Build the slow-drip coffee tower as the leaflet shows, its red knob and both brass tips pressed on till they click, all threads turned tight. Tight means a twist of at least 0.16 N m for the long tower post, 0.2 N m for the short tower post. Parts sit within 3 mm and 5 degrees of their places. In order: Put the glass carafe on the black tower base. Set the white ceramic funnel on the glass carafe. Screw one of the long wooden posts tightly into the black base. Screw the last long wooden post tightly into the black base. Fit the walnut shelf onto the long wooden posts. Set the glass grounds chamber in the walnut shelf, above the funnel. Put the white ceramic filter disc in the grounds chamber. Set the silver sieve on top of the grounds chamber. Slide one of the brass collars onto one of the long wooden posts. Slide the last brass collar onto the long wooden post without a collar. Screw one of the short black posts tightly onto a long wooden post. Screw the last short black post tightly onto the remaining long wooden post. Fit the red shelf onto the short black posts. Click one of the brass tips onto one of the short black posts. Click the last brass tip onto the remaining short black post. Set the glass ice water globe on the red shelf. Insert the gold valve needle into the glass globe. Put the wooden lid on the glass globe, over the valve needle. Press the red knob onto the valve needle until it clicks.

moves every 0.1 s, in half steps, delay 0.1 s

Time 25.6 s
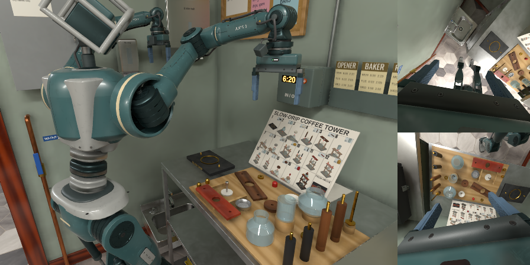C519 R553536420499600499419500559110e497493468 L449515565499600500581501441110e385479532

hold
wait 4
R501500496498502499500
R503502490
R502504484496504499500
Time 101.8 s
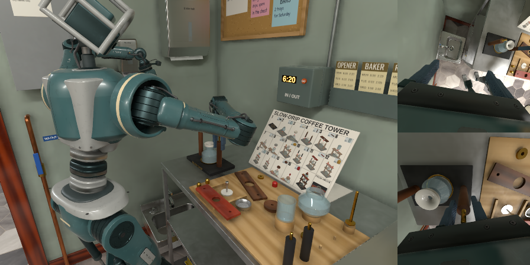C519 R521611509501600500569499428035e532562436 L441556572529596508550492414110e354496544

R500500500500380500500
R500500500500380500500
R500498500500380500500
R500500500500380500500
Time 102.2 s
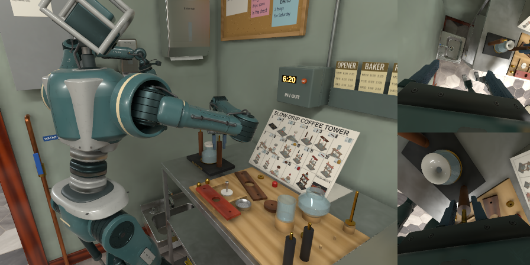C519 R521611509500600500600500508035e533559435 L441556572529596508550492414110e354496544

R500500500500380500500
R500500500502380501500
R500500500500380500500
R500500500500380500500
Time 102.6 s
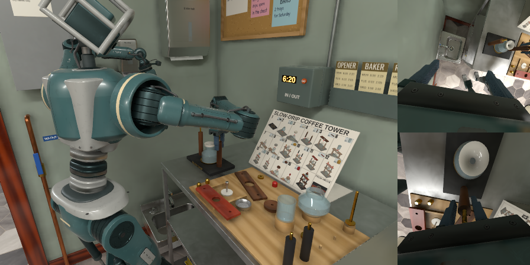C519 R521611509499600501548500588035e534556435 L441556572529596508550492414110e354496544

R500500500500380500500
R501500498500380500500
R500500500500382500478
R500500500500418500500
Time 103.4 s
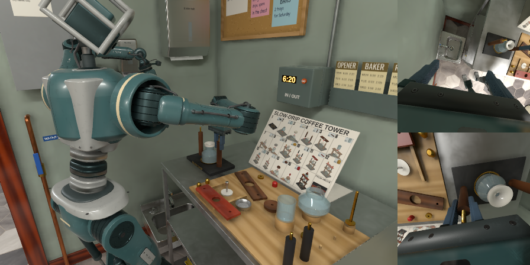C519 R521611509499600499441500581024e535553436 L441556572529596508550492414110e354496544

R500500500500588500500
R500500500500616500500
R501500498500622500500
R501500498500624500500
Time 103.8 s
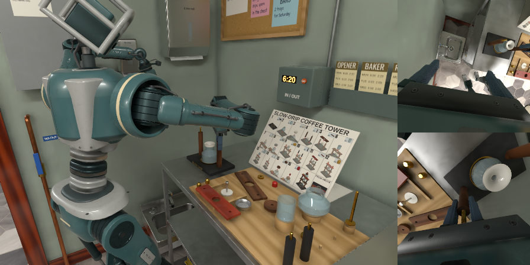C519 R521611509499600500489500599024e535554436 L441556572529596508550492414110e354496544

R501500498500624500500
R501500498500622500500
R501500498500622500500
R501500498500624500500
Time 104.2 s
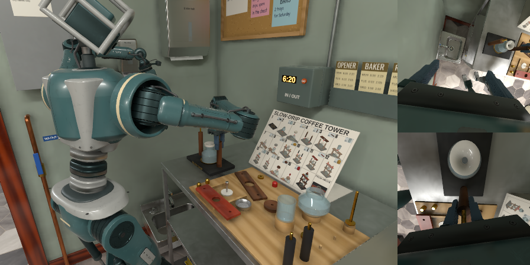C519 R521611509500600501578500562024e534557435 L441556572529596508550492414110e354496544

R501500498499624502500
R499500498499624502500
R499500498500622500500
R499500498500622500500
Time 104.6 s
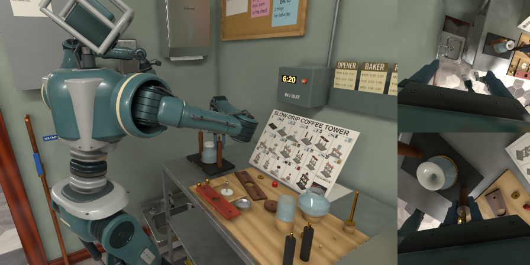C519 R521611509501600500597500477024e533560435 L441556572529596508550492414110e354496544

R499500498500624500500
R499500498500624500500
R499500498500622500500
R499500498500622500500e487526503
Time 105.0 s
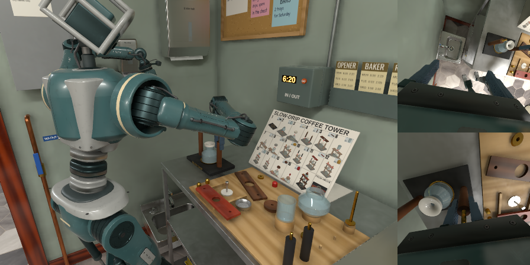C519 R521611509501600500552499415024e532563436 L441556572529596508550492414110e354496544

R499500498500624500500
R499500498500624500500
R498500499499624502500
R498500499499622502500
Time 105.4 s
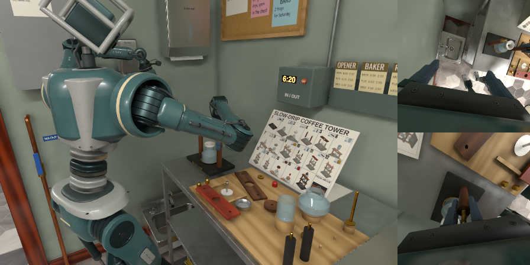C519 R521611509501600499456499410024e529568436 L441556572529596508550492414110e354496544

R498500499500618500500
R498500499500582500500
R498500499500536500500
hold
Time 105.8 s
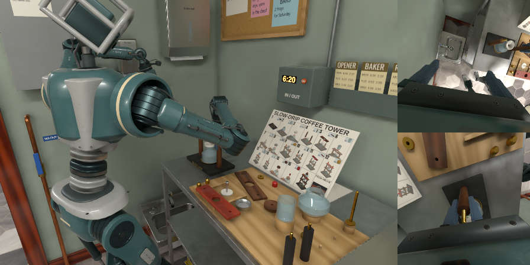C519 R521611509500600498408499460024e527572437 L441556572529596508550492414110e354496544

hold
R498500499500500500511
hold
hold
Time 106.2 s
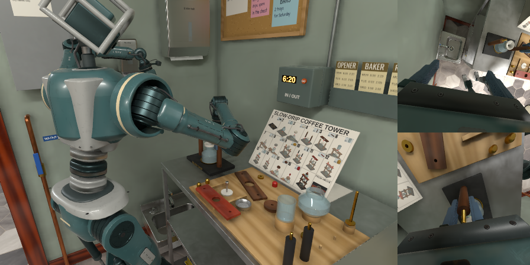C519 R521611509500600498408499461030e527572437 L441556572529596508550492414110e354496544

hold
R502500501500496500500
R502500501500460500500
R502500501500412500500
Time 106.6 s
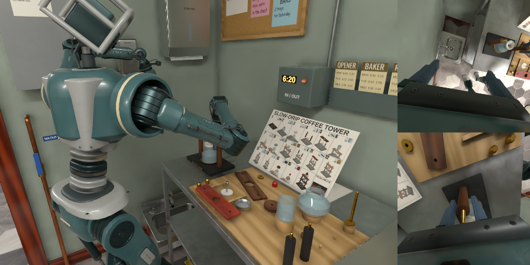C519 R521611509500600498410499457035e527572437 L441556572529596508550492414110e354496544

R500500500500384500500
R500500500500378500500
R500498500500378500500
R500500500500378500500
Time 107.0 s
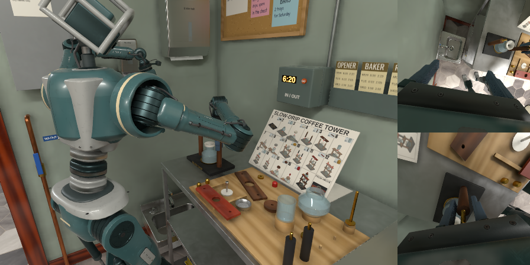C519 R521611509501600499470499405035e529568437 L441556572529596508550492414110e354496544

R500500500500376500500
R500500500500376500500
R500500500500378500500
R500500500500378500500
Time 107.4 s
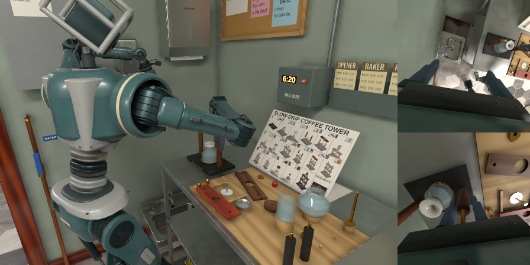C519 R521611509501600500556499417035e532563436 L441556572529596508550492414110e354496544

R500500500500378500500
R500500500500376500500
R500500500500376500500
R499500502500378500500
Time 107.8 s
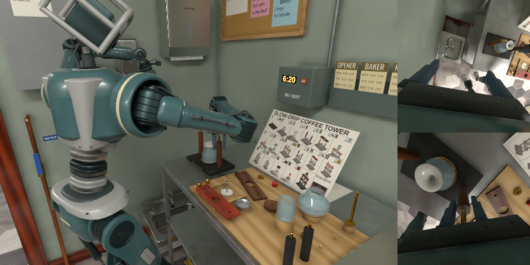C519 R521611509501600500600499492035e533560435 L441556572529596508550492414110e354496544

R500500500500378500500
R500500500500378500500
R500498500500378500500
R500500500500376500500
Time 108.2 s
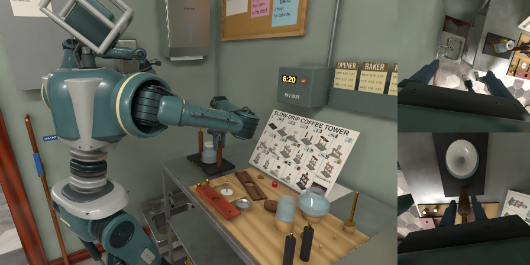C519 R521611509500600501569500573035e534557435 L441556572529596508550492414110e354496544

R500500500500376500500
R500500500500378500500
R501500498500378500500
R501500498500380500478
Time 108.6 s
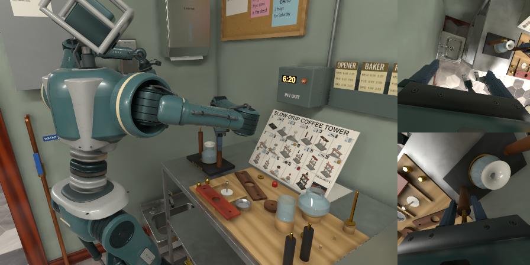C519 R521611509499600500497500600035e535554436 L441556572529596508550492414110e354496544

R500500500500416500500
hold
R500500500500494500500
R500500500500502500500
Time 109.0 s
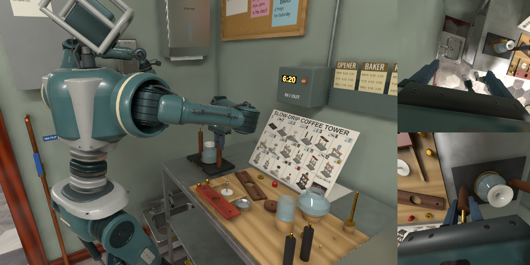C519 R521611509499600499441500581024e535553436 L440556572529596508550492414110e354496544

R500500500500540500500
R500500500500588500500
R500500500500616500500
R500500500500622500500
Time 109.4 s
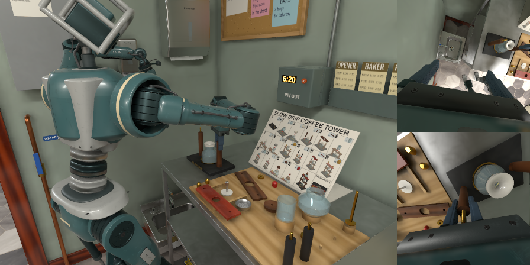C519 R521611509499600500479500598024e535553436 L441556572529596508550492414110e354496544

R501500498499624502500
R501500498499624502500
R501500498500622500500
R501500498500622500500
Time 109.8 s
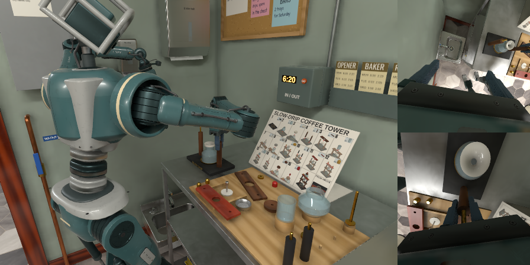C519 R521611509499600500563500577024e534556435 L441556572529596508550492414110e354496544

R501500498500624500500
R501500498500624500500
R501500498500624500500
R501500498500622500500
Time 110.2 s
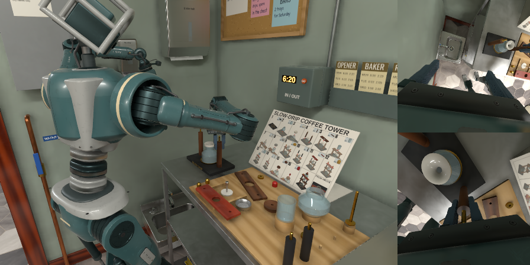C519 R521611509500600500600500499024e534558435 L441556572529596508550492414110e354496544

R499500498500622500500
R499500498500624500500
R499500498500624500500e491522502
R499500498500622500500
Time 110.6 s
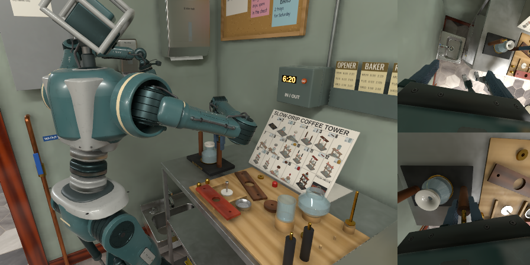C519 R521611509501600500570499428024e532562436 L441556572529596508550492414110e354496544

R499500498500622500500
R499500498500624500500
R498500499500624500500
R498500499500624500500
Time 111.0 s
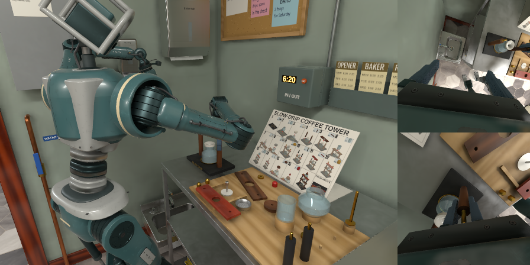C519 R521611509501600499488499401024e530566436 L441556572529596508550492414110e354496544

R498500499500624500500
R498500499500620500500
R498500499500582500500
R498500499500534500500
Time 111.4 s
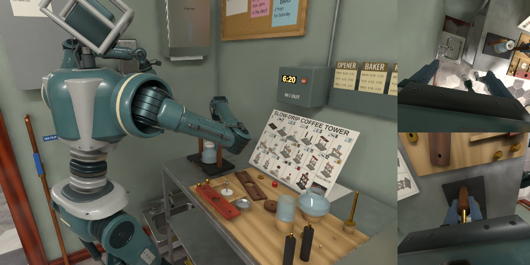C519 R521611509500600498411499455024e528570437 L441556572529596508550492414110e354496544

hold
hold
R498500499500500500511
hold
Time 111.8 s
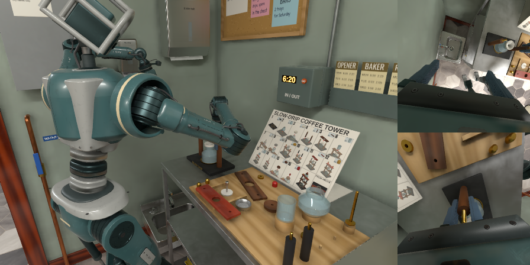C519 R521611509500600498408499461024e527571437 L441556572529596508550492414110e354496544

R500500500
hold
R502500501500482500500
R500500500500438500500
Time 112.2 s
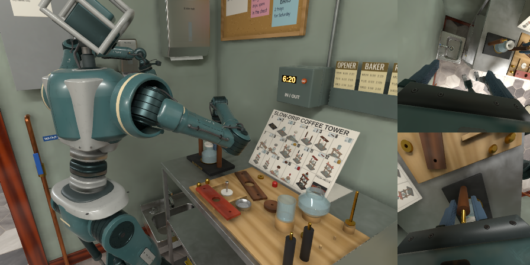C519 R521611509500600498408499460035e527571437 L441556572529596508550492414110e354496544

R500500500500398500500
R502500501500382500500
R502500501500380500500
R500500500500380500500
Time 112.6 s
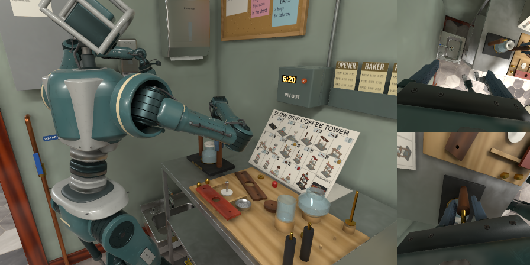C519 R521611509501600498448499415035e529568437 L441556572529596508550492414110e354496544

R500498500500382500500
R500498500502382501500
R500500500500380500500
R500500500500380500500
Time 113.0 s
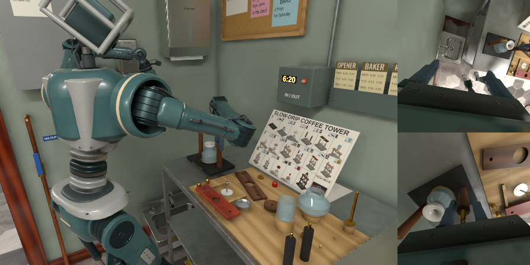C519 R521611509501600500542499409035e532564436 L441556572529596508550492414110e354496544

R502500501500380500500
R500500500500380500500
R500500500500380500500
R499500502500382500500
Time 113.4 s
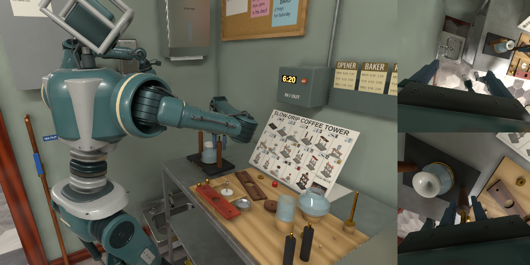C519 R521611509501600500597499474035e533560435 L441556572529596508550492414110e354496544

R499500502500382500500
R500500500500380500500
R500500500502380501500
R501500498500380500500
